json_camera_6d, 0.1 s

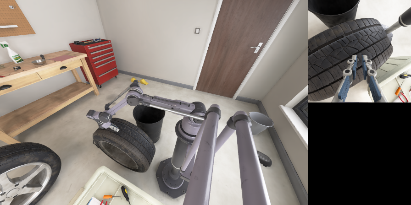R -306 213 834, 42 58 70, 58 42 -69, 13. Camera 1396, 0 -76 -64
{"arm": {"position": [-0.306, 0.213, 0.834], "rotation": [0.695, -0.700, 0.162, 0.585, 0.420, -0.694], "gripper": 0.013}}

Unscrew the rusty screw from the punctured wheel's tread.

{"arm": {"position": [-0.306, 0.212, 0.835], "rotation": [0.841, -0.541, 0.010, 0.327, 0.494, -0.806], "gripper": 0.013}}
